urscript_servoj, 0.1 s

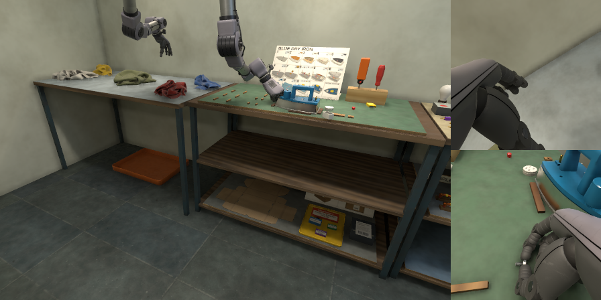R joints -6 4 71 -37 -68 149, 361 -428 791, 45 -14 -88, -54 -83 -14, 0, tips 16 35 109, 22 55 110, 5 43 74, -11 40 66, -27 38 59. L joints 21 21 80 23 -65 -4, 592 425 985, 0 0 -100, -100 0 0, 96, tips 15 12 123, 26 -105 124, 5 -106 125, -16 -106 122, -40 -102 103. Torso joints 611. Base. Camera -1025 -622 1141, 85 31 -43, 35 -94 1
servoj([-0.1031, 0.0740, 1.2468, -0.6422, -1.1907, 2.5979]) # right
rq_move(255) # right
set_thumb([0.016, 0.035, 0.109]) # right
set_index([0.022, 0.055, 0.110]) # right
set_middle([0.005, 0.043, 0.074]) # right
set_ring([-0.011, 0.040, 0.066]) # right
set_little([-0.027, 0.038, 0.059]) # right
servoj([0.3709, 0.3701, 1.4007, 0.3932, -1.1378, -0.0671]) # left
rq_move(0) # left
set_thumb([0.015, 0.012, 0.123]) # left
set_index([0.026, -0.105, 0.124]) # left
set_middle([0.005, -0.106, 0.125]) # left
set_ring([-0.016, -0.106, 0.122]) # left
set_little([-0.040, -0.102, 0.103]) # left
set_torso([0.611])
set_base([0.000, 0.000, 0.0000])

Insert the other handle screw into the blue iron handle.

servoj([-0.1037, 0.0742, 1.2489, -0.6412, -1.1921, 2.5965]) # right
set_thumb([0.016, 0.037, 0.107]) # right
set_index([0.022, 0.053, 0.108]) # right
set_middle([0.005, 0.043, 0.071]) # right
set_ring([-0.011, 0.040, 0.063]) # right
set_little([-0.027, 0.038, 0.057]) # right
set_base([0.000, 0.000, 0.0001])
